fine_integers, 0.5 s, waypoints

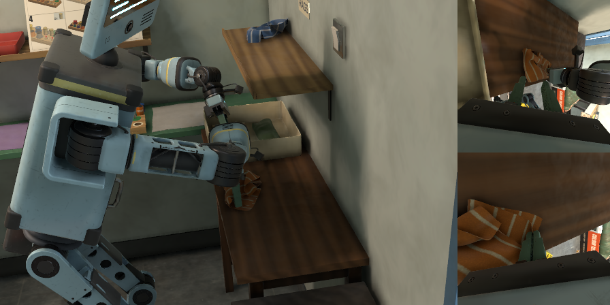R 416 8 18, 3 -37 -93, 3 -93 38, 2. L 425 222 147, 19 -64 -75, -25 -77 59, 33. Base. Camera 252 -1578 994, 8 89 -45, 99 -13 -8
41613,823,1778,27565,514,302,194,42458,22158,14744,24337,-2217,3507,3274,0,0,0

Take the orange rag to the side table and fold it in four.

42107,-7393,17960,28961,7512,4339,81,41736,19067,17021,21750,-6641,7118,3274,1,-7,0
